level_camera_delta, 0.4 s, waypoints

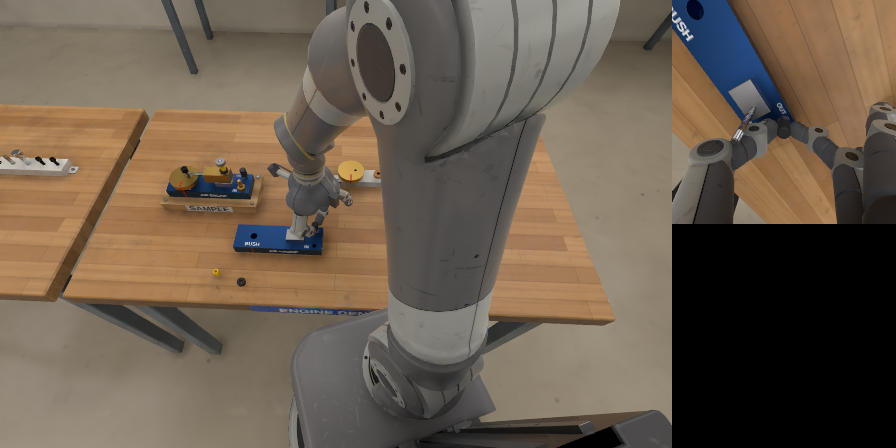R -50 658 417, 0 100 0, 55 0 83, 11, tips 0 -18 176, 30 103 173, 0 16 178, -30 101 174. Base. Camera 720, 0 85 53, 100 0 0

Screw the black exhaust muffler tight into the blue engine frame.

R500500500500465500506t500496500i500502499m500502500r500506497
